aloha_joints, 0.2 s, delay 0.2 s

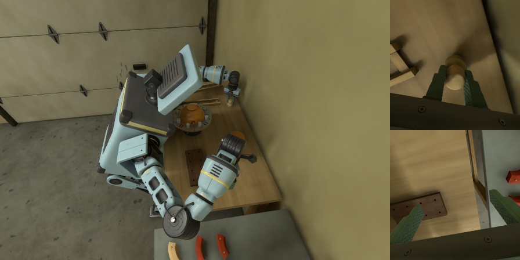R joints 140 70 -80 115 -73 111 -132, 420 -362 1025, 1 0 -100, 0 -100 0, 110. L joints 120 37 -90 62 90 -88 -103, 651 329 841, 0 -1 -100, 79 -61 0, 28. Torso joints 334. Base. Camera 226 -749 1769, 9 66 -74, 99 -14 0
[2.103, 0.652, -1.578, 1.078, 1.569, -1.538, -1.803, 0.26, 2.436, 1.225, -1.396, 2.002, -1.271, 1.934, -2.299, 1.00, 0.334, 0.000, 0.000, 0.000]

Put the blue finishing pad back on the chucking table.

[2.103, 0.652, -1.578, 1.078, 1.569, -1.538, -1.803, 0.45, 2.436, 1.225, -1.396, 2.002, -1.271, 1.934, -2.299, 1.00, 0.334, 0.000, 0.000, 0.000]
